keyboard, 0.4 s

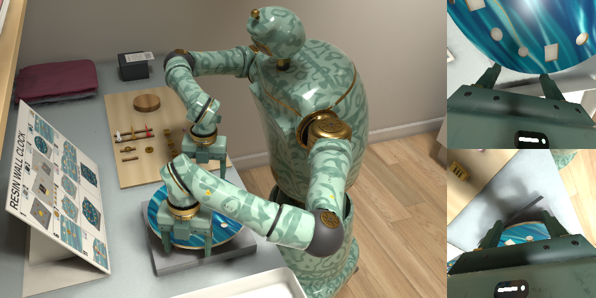R -44 742 867, 2 100 1, 99 -1 -11, 81. L -76 741 613, 1 100 -1, 99 -1 -13, 80. Base. Camera 820, 0 60 80, 100 -1 0

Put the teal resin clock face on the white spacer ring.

R> f13 x1 L> f14 x1
